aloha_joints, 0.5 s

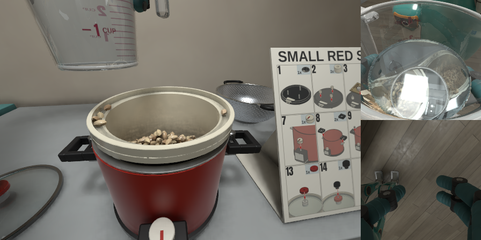R joints 100 89 -74 100 105 -99 120, 437 -380 311, -1 -5 -100, 7 -100 5, 40, tips 0 -29 146, 12 28 147, -12 28 146. L joints 92 111 -91 115 -14 91 163, 236 284 327, -45 -79 -42, -87 49 1, 102, tips 0 60 146, 12 -59 147, -12 -59 147. Torso joints 474. Base. Head 46 29. Camera 171 66 273, 61 63 -48, 72 -70 0
[1.599, 1.941, -1.589, 2.011, -0.239, 1.589, 2.843, 0.81, 0.000, 0.060, 0.146, 0.012, -0.059, 0.147, -0.012, -0.059, 0.147, 1.747, 1.558, -1.290, 1.746, 1.840, -1.719, 2.092, 0.32, 0.000, -0.029, 0.146, 0.012, 0.028, 0.147, -0.012, 0.028, 0.146, 0.474, 0.000, 0.000, 0.000, 0.800, 0.505]

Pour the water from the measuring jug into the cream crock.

[1.720, 1.577, -1.593, 1.937, -0.205, 1.421, 2.958, 0.69, 0.000, 0.027, 0.146, 0.012, -0.030, 0.147, -0.012, -0.029, 0.146, 1.747, 1.560, -1.290, 1.746, 1.841, -1.719, 2.092, 0.32, 0.000, -0.029, 0.146, 0.012, 0.028, 0.147, -0.012, 0.028, 0.147, 0.474, 0.000, 0.000, 0.000, 0.800, 0.505]
